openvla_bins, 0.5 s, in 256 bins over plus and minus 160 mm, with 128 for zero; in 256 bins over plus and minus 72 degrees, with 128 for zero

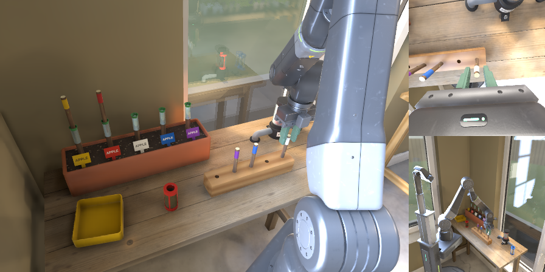R 262 8 880, -5 76 64, 92 -21 33, 30. Base. Camera 684, 4 -77 -63

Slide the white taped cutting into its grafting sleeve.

128 131 130 128 128 128 24 128 128 128
